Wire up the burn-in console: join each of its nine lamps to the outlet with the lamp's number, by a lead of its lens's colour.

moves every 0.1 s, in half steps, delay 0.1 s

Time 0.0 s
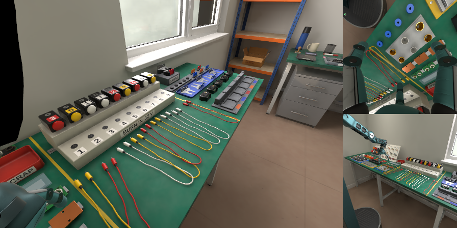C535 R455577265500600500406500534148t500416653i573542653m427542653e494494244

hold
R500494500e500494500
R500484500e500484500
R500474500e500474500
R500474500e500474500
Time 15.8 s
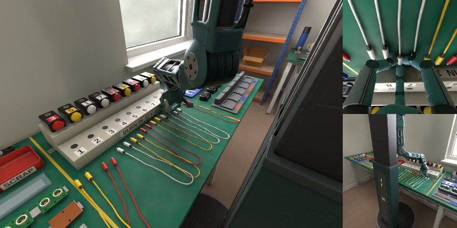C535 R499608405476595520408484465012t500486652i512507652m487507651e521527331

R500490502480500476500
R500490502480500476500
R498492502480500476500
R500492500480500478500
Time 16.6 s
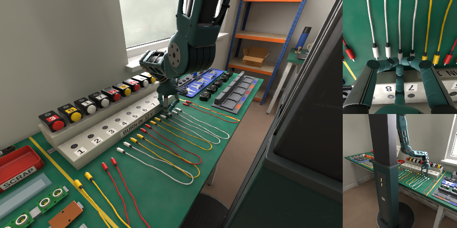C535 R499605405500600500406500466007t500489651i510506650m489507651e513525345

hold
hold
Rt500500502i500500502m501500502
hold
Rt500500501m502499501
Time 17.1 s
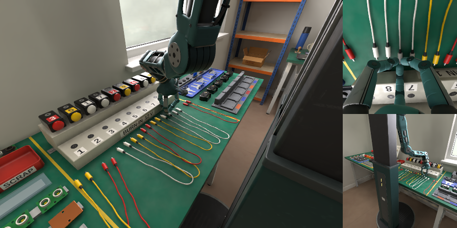C535 R499605405500600500406500466007t500489652i509505652m489506652e513525345

R496484501502500502500t500498500i502501500m499500500
R488454508505500505500t500496500i503502500m497502500
R486442510507500507500t500495500i505503500m495503500
R491462506t500495500i505503500
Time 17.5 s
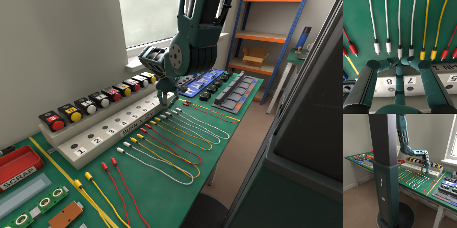C535 R497598406497600503406498466012t500485653i512507652m487507652e514526342

hold
hold
hold
hold
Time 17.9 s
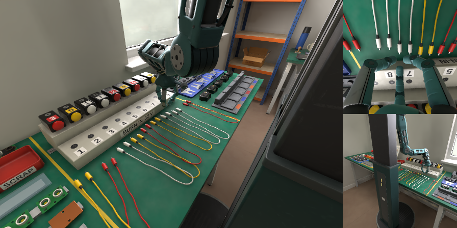C535 R497596406496600503406498466019t500482652i516509652m485509652e515526342

R509518494508500510500
R519536485517500519500
R527546476520500526500
R524542480520500524500
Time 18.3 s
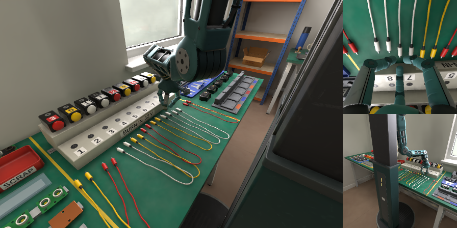C535 R499601405488599510406492466019t500482652i516509652m485509652e518527337

R515532486514500515500
R505522495
R497514504
R495510505
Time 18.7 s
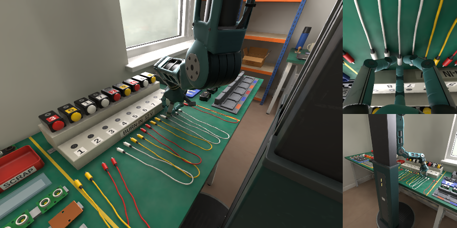C535 R501607403479596518407486465019t500482652i516509652m485509652e522527330

R493506505
R493502505t500503500i498499500
R495502505t500505500i496498500
R495502505502500502500t500505500
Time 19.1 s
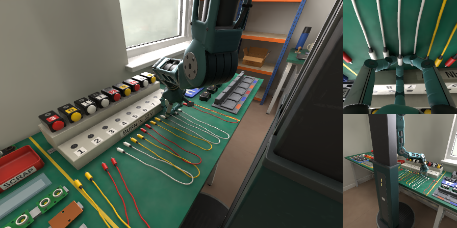C535 R500608404479596518407486465017t500484652i515509652m485509652e521527331

R495502503505500505500t500504500i496498500
R495500503507500507500t500502499i496498498m503498499
Rt500502498m504498498
R500498502500500502500t500504498i495497497m505497498
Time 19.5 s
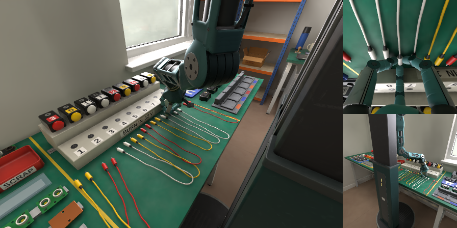C535 R499608405476595521408484464013t500486653i513507653m487508651e522527330

R500494500491500492500m503498499
R500490500485500483500m502499500
R498490502482500476500
R498492502480500476500
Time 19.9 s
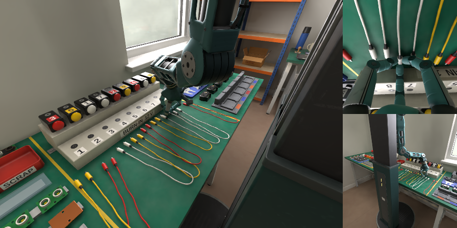C535 R499607404483598514407489465010t500487652i513507652m489506651e520527333

R498492502480500476500
R500492502482500478500i495496498m499500501
R500494500486500485500
Ri496496498
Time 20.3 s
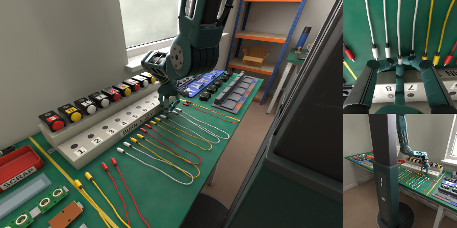C535 R499605404500600500406500466010t500487652i512507653m489507652e514526344

Ri496496498
Ri496496497m500500499
R500500500502500502500i496496497
R503502496510500512500i496496498
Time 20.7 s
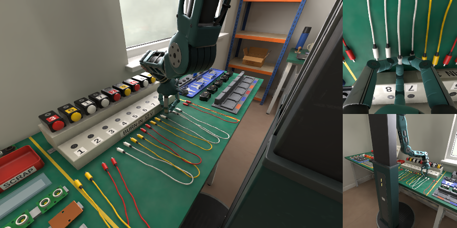C535 R500605404500600500406500466010t500487652i512507652m488507651e514525344

R507502493520500524500i497496498
R512504492525500529500i496497498m502499499
R512502492525500529500
R507506495517500519500
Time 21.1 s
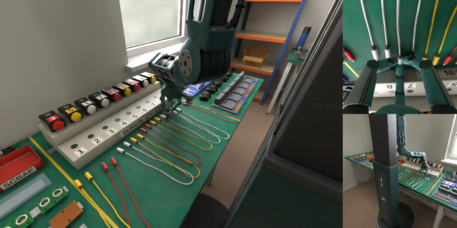C535 R501606403482597515407488465010t500487652i512507652m489506650e521527332

R502510498
R500512500i496496498m499500501
R505508497t500503499i497497499
Rt500501499i499499499m499500500
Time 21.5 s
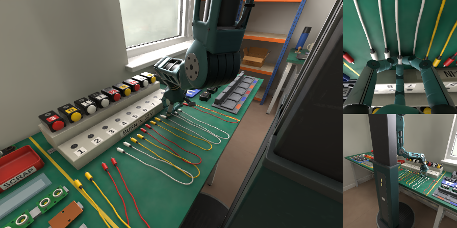C535 R501607403478596518408486465010t500487653i513507653m489506651e522527329

Rt500499500i501500500
R500502498t500498500i501501500m499501500
R500502500t500497500i503502500m498501500
Rt500497500i503502500m498501500
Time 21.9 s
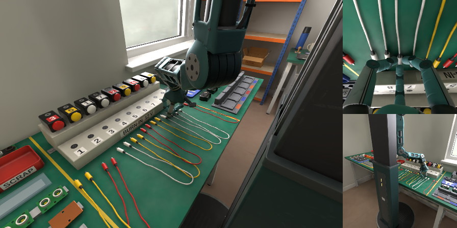C535 R502608402478596518408486465012t500485652i513508652m489507650e522527329

Rt500496500i504502500m496502500
Rm496502500
hold
Rm500500501
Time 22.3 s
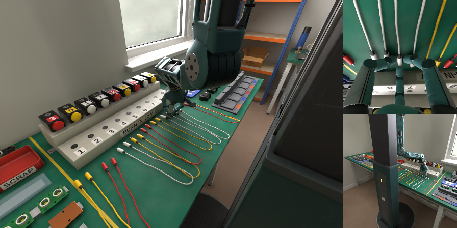C535 R502608402478596518407486465020t500481652i517510652m485509650e522527329

Rm502499500
R502500498
R503496496
R503480496
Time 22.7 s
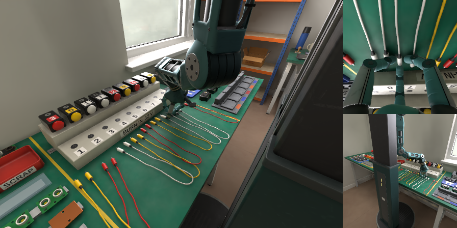C535 R502607402479596518407486465020t500481652i517510652m486508650e522527328

R502466498t500499500m499500500
R500472500m498501501
Rm497502502
hold
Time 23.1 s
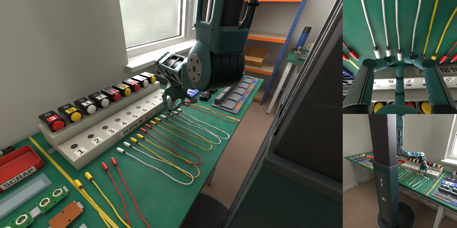C535 R502603402479596518407486465021t500480652i517510652m485509651e523527327

Rm498501501
hold
hold
R490488508492500490500t500501500i498499500m501499500
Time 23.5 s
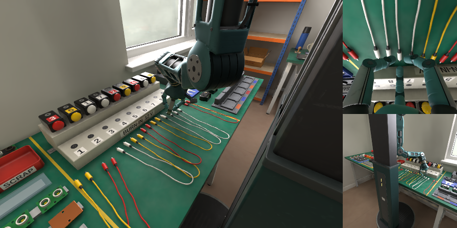C535 R502603402479596518407486465023t500480652i517510652m483510652e523527327

R481476517483502481500t500503499i496497498m504498498
R473468524480500474500t500501500i498499500m501499500
R474470522480500476500t500503499i497498498m503498499
R483480515486500485500t500501500i499500500m500500501
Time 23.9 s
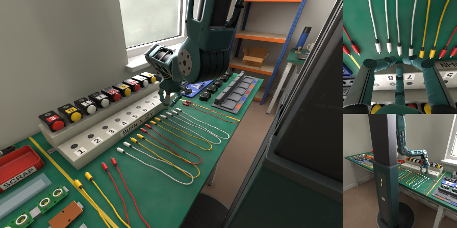C535 R499598405492599508406495466018t500482652i515508652m485509652e519527336

R493492505t500502499i497498499m502499499
Rt500499501i502501501m499501501
R500500498500500500500
hold
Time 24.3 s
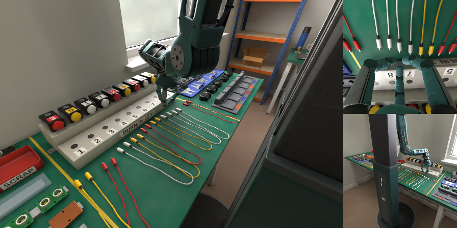C535 R497596406496600503406497467016t500483652i514508651m486508652e515526342

R500500502
hold
hold
hold
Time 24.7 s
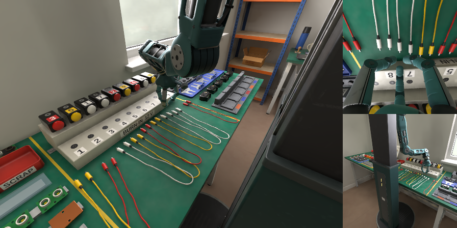C535 R497596406496600503406497467018t500482652i515509652m485509652e515526342

R502500498
hold
hold
hold
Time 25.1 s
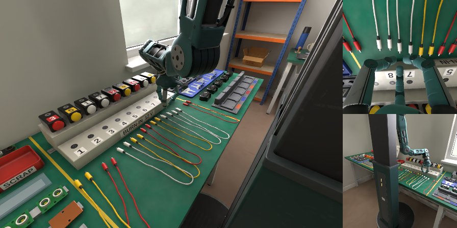C535 R498596406496600503406497467018t500482652i515509652m485509652e515526342

R512518492508498510500
R524534482517496519500
R531544473520494526500
R529540477520494524500
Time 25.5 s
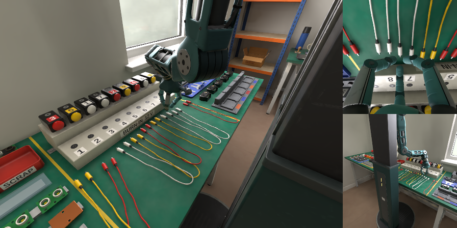C535 R500601404487599510407492464018t500482652i515509652m485509652e518527336

R519532485514496515500
R505522495
R495514503
R493512505
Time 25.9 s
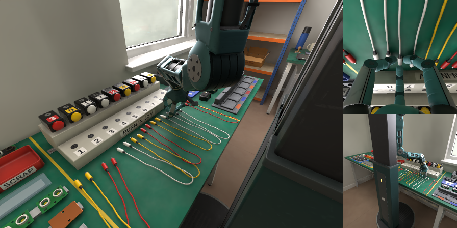C535 R503607402478596517409486461018t500482652i515509652m485509652e523527327

R495508505
R495506503t500503500i499499500
R495502505500500500500t500505500i497498500
R493502505500500502500t500505500
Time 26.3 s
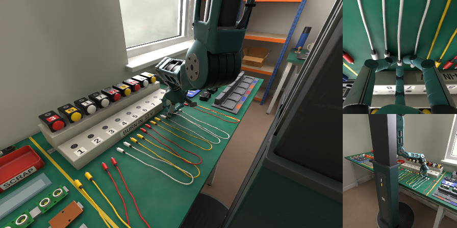C535 R502608403478596517409486461016t500485653i514508652m485509652e522527329

R495502503503500505500t500504500i497498501
R498500502505500507500t500502499i498499499m502499499
R498498500t500502498i496498497m505497498
R498496502
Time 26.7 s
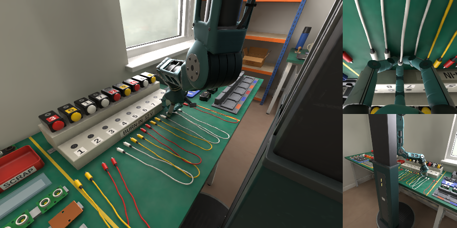C535 R501608403475595519409484461013t500487652i513508652m486508652e522527328

R498494502494500491500t500504499i495498498
R497492504485500481500t500504499
R493490507482500476500
R493490507480500476500
